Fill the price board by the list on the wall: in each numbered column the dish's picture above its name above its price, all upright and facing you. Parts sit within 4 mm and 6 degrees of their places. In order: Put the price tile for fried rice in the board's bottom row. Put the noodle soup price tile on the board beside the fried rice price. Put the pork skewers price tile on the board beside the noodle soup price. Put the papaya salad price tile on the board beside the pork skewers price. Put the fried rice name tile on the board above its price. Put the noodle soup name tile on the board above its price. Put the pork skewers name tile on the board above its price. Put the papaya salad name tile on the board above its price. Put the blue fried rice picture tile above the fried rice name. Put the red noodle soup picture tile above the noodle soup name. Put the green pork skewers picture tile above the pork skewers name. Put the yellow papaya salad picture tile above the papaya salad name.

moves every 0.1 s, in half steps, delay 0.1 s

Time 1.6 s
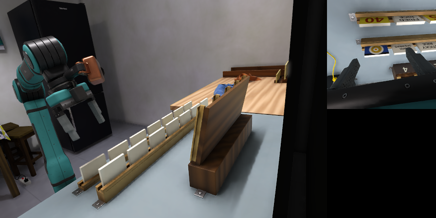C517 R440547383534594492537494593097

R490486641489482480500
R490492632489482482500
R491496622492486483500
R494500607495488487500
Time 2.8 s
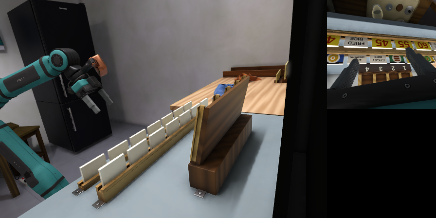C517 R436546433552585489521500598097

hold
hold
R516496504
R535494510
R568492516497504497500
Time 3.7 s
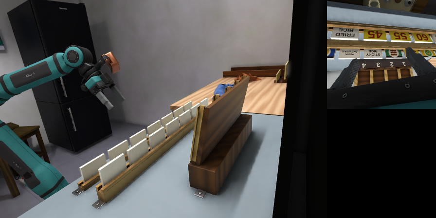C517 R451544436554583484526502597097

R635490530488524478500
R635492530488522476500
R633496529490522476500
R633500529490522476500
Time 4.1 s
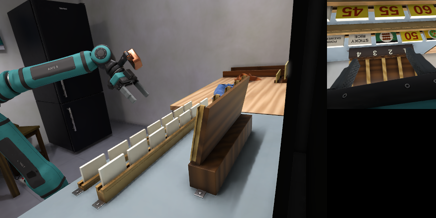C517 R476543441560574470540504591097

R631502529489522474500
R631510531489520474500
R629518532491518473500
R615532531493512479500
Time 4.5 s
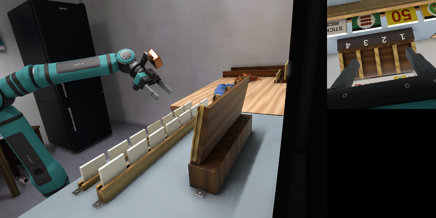C517 R499544446565563457553503585097

R596544530497508486500
R560550524
R529546517
R505532511
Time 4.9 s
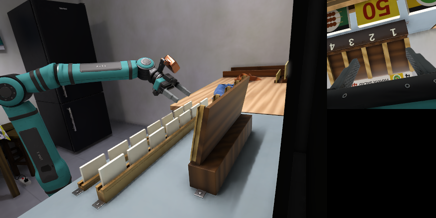C517 R518551451567555451559500581097

hold
hold
R498498499
hold
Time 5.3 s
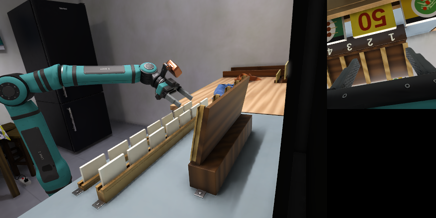C517 R519555452568555451559500581097

hold
hold
R496496501
R494494500
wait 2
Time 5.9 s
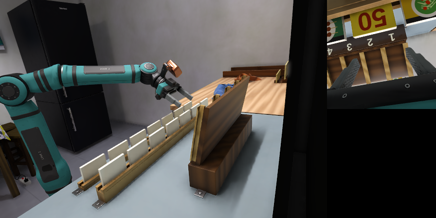C517 R519555452568555451558500581097

hold
R496502501
R496518501
R494540500
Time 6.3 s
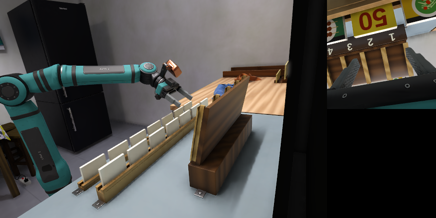C517 R519555452568555451559500581097

R494556500
R496562499
R496554499
R498542500
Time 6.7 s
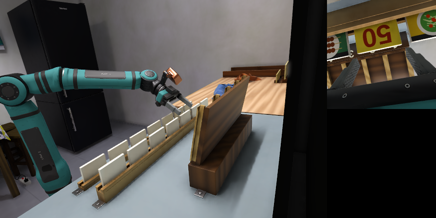C517 R518565452568555451559500581097

R496522501
hold
hold
hold
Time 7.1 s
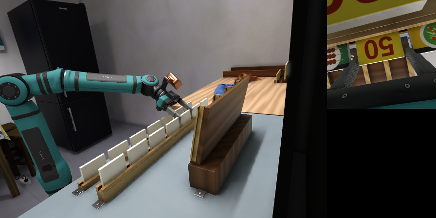C517 R518570452568555451559500581097

R498496499500500500480
hold
hold
hold
hold
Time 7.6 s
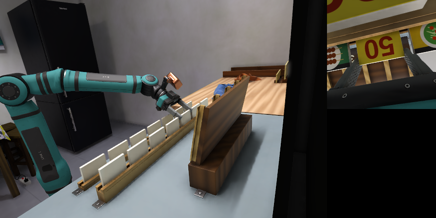C517 R518569452568555451559500581086

R496494501
R496490501
R498476500
R498458500
R500426498
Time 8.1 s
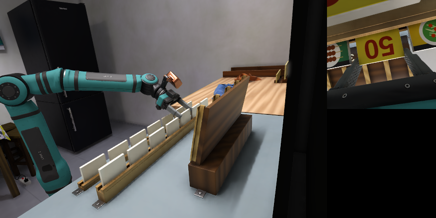C517 R518567452568555451558500581086

R503396497
R517374494500500502500
R536366487503500505500
R559370479506500509500
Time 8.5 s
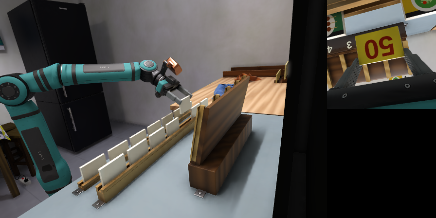C517 R520550451567556452558500581086

R577378471507500511500
R594392464507500511500
R605404457506500509500
R612418452508500508500
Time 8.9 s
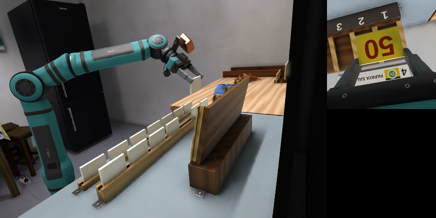C517 R534529446563563454558501581086

R616430446506500509500
R621444441506500509500
R623456439506500509500
R611474440
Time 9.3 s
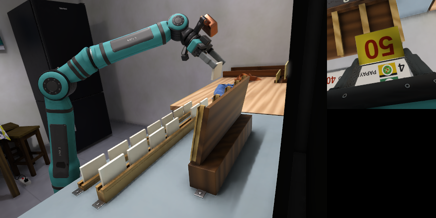C517 R556517437559569458558500581086

R595486443503500503500
R569498454
R547504466
R524506482
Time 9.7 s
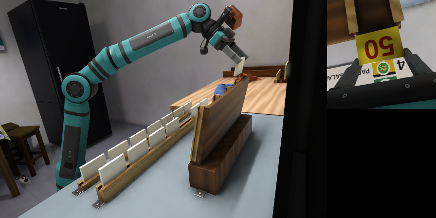C517 R572516427557572460558500581086

hold
hold
hold
hold
R496504501
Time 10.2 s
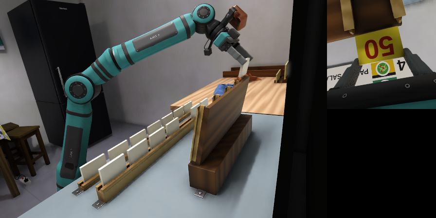C517 R574517426557571459558500581086

R494512501
R492522502
R488530503
R489538505
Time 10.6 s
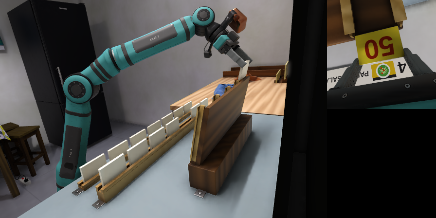C517 R574520426557571459558500581086

R489540507
R491536506
R491526504
R492516502
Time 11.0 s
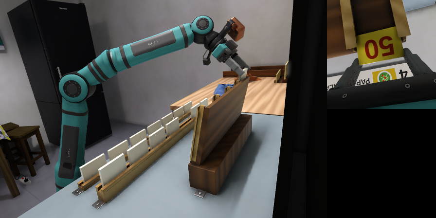C517 R573527427557571459558500581086

hold
hold
hold
hold
R496496499500500498510
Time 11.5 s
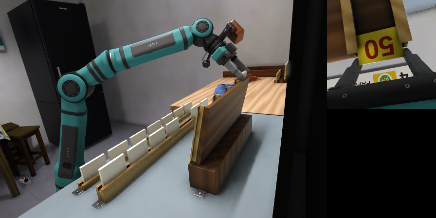C517 R572529427557572459558500581086

R496496501500500498509
hold
hold
hold
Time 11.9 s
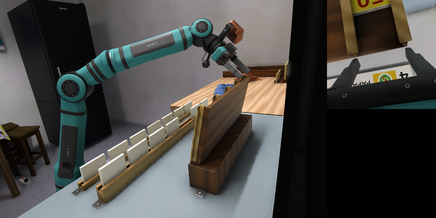C517 R572528427557571459558500581095

R496494499
R485488506
R470482514
R442480523
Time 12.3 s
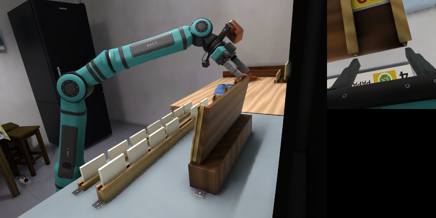C517 R571528428557571459558500581095

R405484526
R371496522498500499500
R351508512497500497500
R344522502497500495500
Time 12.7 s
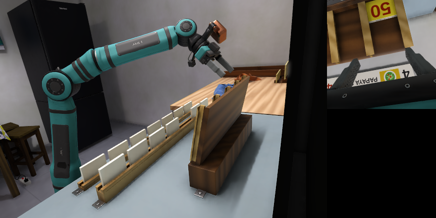C517 R555526432558570458558500581095

R344532493497500495500
R344538487496500493500
R346542485496500493500
R345544483494500493500
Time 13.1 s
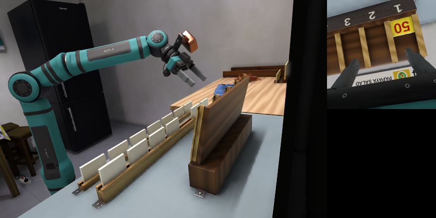C517 R528532431561566457558500581095

R347548480495502495500
R348552478495502495500
R352558477497500495500
R355562478497500495500
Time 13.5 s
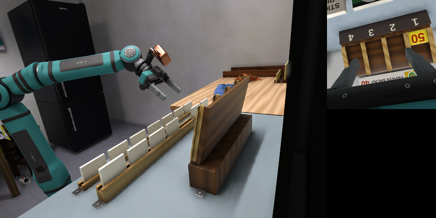C517 R501541427564562454559500581095

R359568479497500495500
R372572482
R389576486498500499500
R418570494
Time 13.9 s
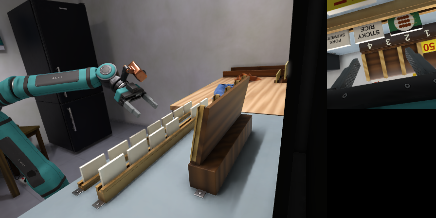C517 R477554424566559453558500581095

R446560499
R472542503
R488522503
hold
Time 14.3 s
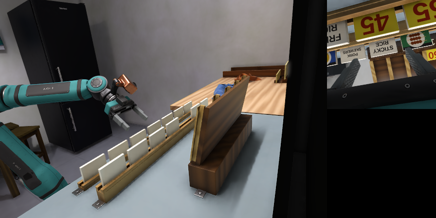C517 R467564423566558453558500581095

hold
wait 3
R502500501
hold
hold
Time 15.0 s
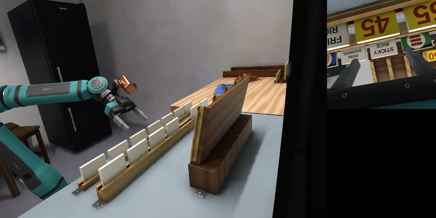C517 R467564423566559453558500581095

R500498502
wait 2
R500516502
R500534502
R500548502
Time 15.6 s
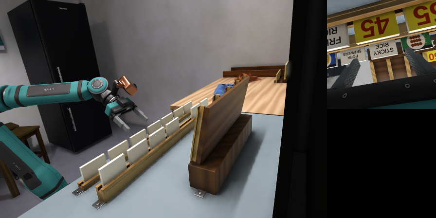C517 R468566423566559453558500581095

R500548502
R499542502
R499532502
R498518500
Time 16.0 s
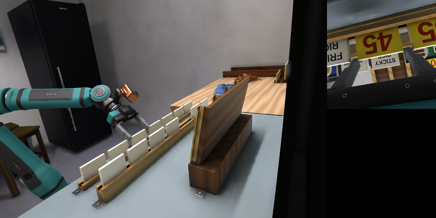C517 R468574423566559453558500581095

R500508500
hold
hold
hold
R500498502500500500481
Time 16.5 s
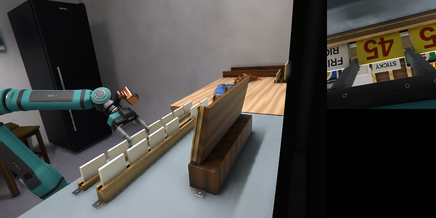C517 R468576423566559453558500581095

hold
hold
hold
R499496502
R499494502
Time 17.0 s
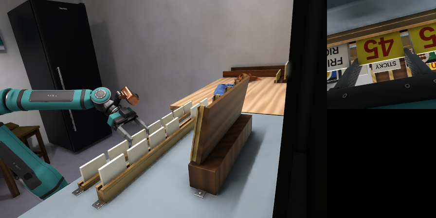C517 R468576423566559453558500581086

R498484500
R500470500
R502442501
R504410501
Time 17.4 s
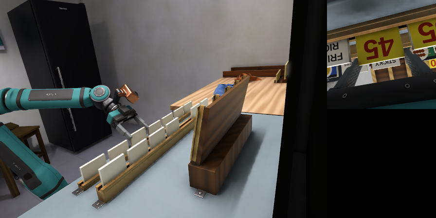C517 R468573423566559453558500581087

R521382501502500500500
R543370498503500503500
R571372497503500505500
R596384495504500507500
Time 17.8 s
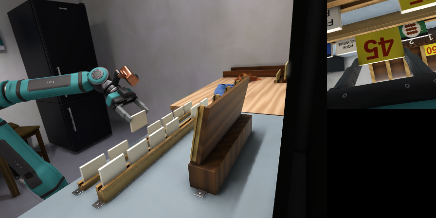C517 R472553423565560454558500581086

R614398492504502507500
R625410489506502507500
R631420488506500507500
R634428485506500507500
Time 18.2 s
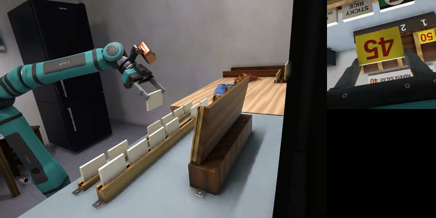C517 R492535421561565456559500581086

R638436484504500507500
R642442481504500507500
R643448479503500505500
R644454474505500505500
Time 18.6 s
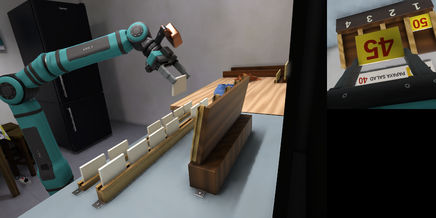C517 R517524418558570458559500581086

R643460469505500505500
R642466465504500507500
R634474460503500505500
R619486458
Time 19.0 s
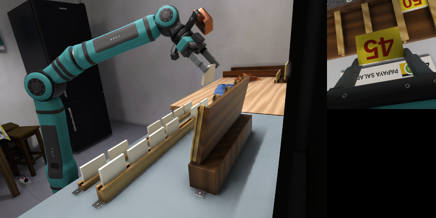C517 R542517413554574461559500581086

R593496458
R564502466
R535504477
R516502488
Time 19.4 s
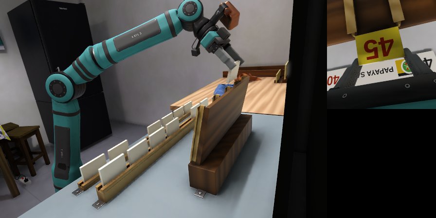C517 R559517406554575461559500581086

R503500495
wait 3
R496496499
R493496498
hold
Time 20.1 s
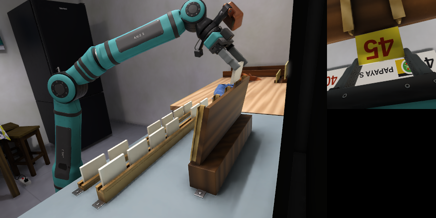C517 R560518405554575461559500581086

hold
hold
hold
R494502501
R494510501
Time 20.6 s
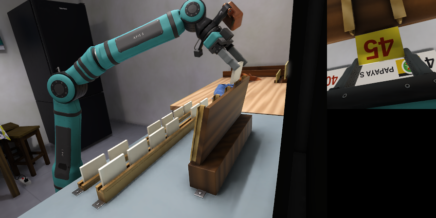C517 R560518405554575461559500581086

R492522502
R490530502
R489536505
R487538505
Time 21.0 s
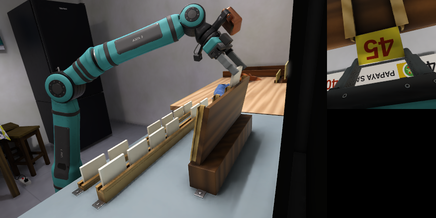C517 R559522405554575461559500581086

R491536504
R491526504
R494514501
hold
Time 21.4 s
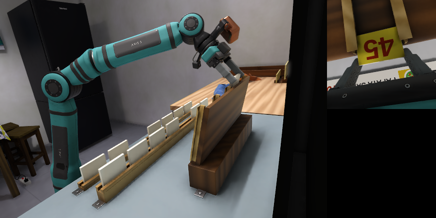C517 R558528406554574461559500581086

hold
hold
hold
R496496501500500500510
R496496501500500500509
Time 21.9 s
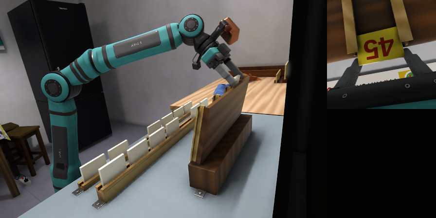C517 R558529406554575461559500581086

hold
hold
hold
R494494501
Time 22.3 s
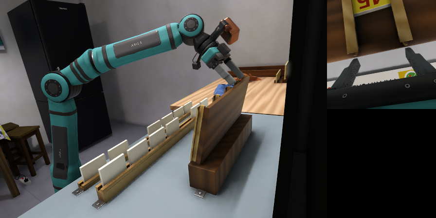C517 R558529406554575461559500581095

R487490507
R475484516
R453482534500500498500
R428486557497500497500
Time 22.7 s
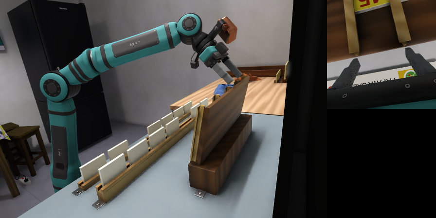C517 R556527408554575461559500581095

R406496579497500495500
R393510593494500491500
R393526599493500489500
R396538602493498489500
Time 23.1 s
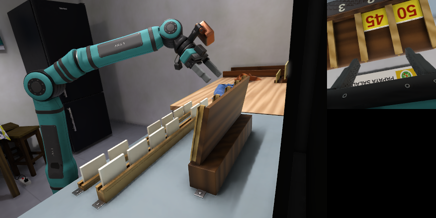C517 R540528422557571459559500581095

R398548604493498489500
R399554601493500489500
R401560599493500489500
R405564598493500489500
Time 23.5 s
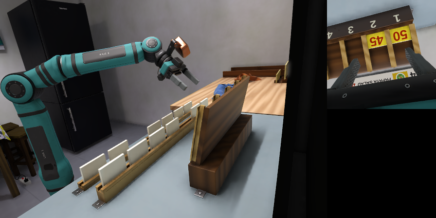C517 R522536440562565455558500581095

R408572595493500489500
R414578592493500489500
R421582581494500491500
R434584568
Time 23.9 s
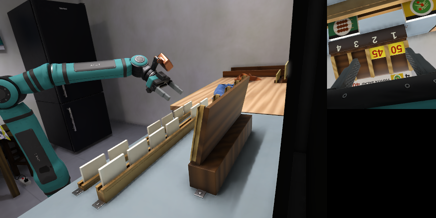C517 R507550457566558452558500581095

R450576549
R467562533
R482540517
R490520509
